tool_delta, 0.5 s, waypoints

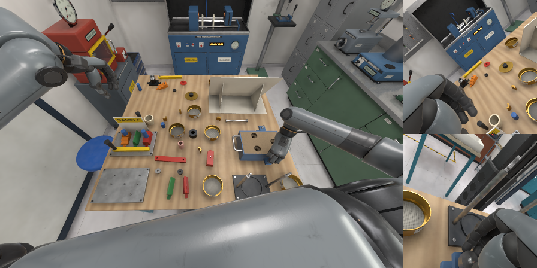R 363 626 273, -1 100 1, -50 0 -86, 23, tips 16 27 123, 25 64 124, 6 67 124, -13 40 65. L -309 298 374, 0 100 1, -6 1 -100, 26, tips 16 -25 124, 25 -68 124, 6 -68 125, -13 -40 67. Base. Head -11 57. Camera 1583, 0 84 55, 100 0 0

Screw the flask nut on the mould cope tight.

R500501499500501612483t502514497i499494498m500495499r500500496 L501500499500499500501t500500500i499501500m500501499r500500500 B500500500 E501500
